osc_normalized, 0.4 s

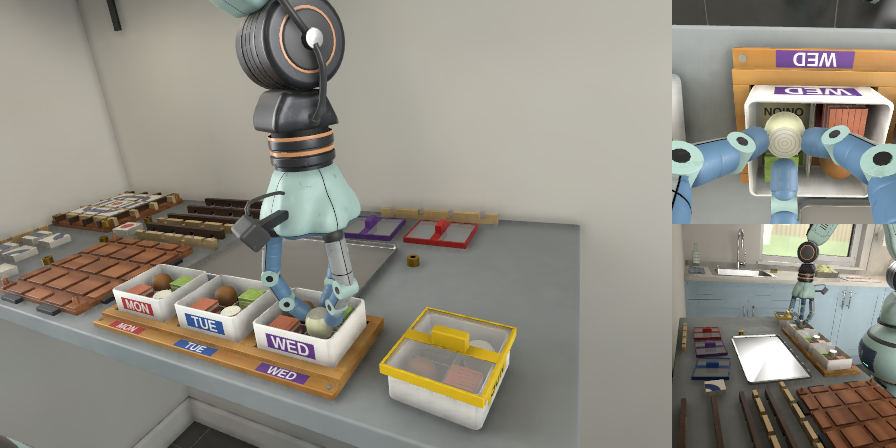R 317 -76 920, -1 0 -100, 25 97 0, 17, tips 0 -20 147, 16 11 148, -9 5 144. Base. Camera 63 -368 1146, 66 67 -34, 68 -73 -11

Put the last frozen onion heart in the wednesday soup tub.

[0.000, 0.000, 0.000, 0.000, 0.000, 0.000, 0.65, 0.000, -0.062, 0.014, 0.055, 0.059, 0.018, -0.026, 0.017, 0.003, 0.000, 0.000, 0.000]
